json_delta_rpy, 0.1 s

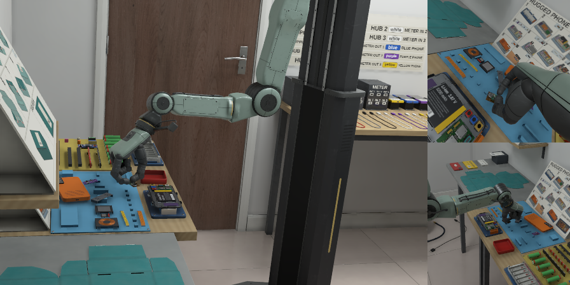R 588 -37 40, -4 12 -99, 100 3 -3, 0, tips 22 45 129, 25 67 131, 8 54 76, -14 51 67. Camera 1319 1510 705, -53 -80 -29, -85 53 9

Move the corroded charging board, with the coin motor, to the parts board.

{"arm": {"position": {"x": 3.5, "y": -9.9, "z": -0.2}, "rotation": {"roll": 0.0, "pitch": 0.1, "yaw": -4.4}}}
